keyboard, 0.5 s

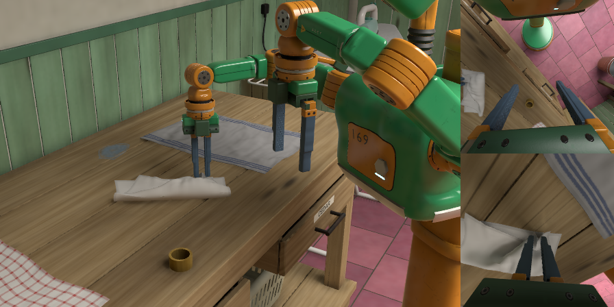R -67 576 1172, 1 99 -10, 99 0 16, 15. L 104 388 858, 0 100 0, 40 0 -91, 80. Camera 1451, 0 41 91, 100 0 0

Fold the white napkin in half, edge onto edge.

R> z28
